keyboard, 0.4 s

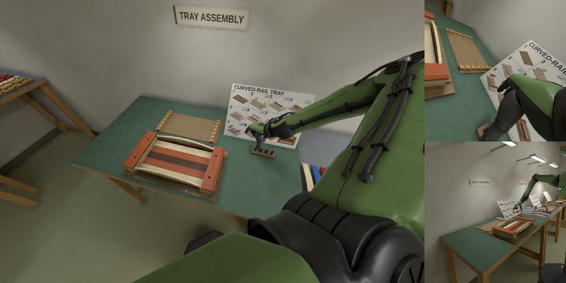R 204 561 458, -2 100 4, -37 -4 93, 71, tips 15 -12 123, 16 105 124, 6 43 75, -10 40 66. Base. Head -23 52. Camera 672, 0 78 62, 100 0 0

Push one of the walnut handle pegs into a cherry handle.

> d11 f7 s1 e2 x13 thumb -1 13 2 index -1 -12 2
